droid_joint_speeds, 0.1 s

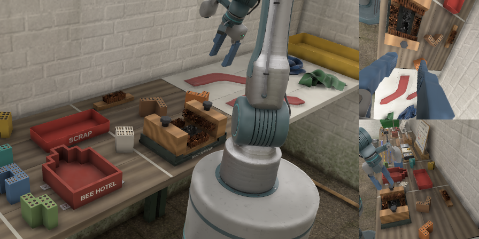R joints 40 8 115 21 43 34, 452 -272 325, 36 2 -93, 93 4 36, 50. Torso joints 247. Base. Camera -514 823 843, 62 -62 -48, -66 -74 11

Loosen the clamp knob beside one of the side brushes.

[-0.01, -0.02, 0.02, 0.00, -0.01, 0.01, 0.44, 0.000, 0.110, -0.201, 0.00]
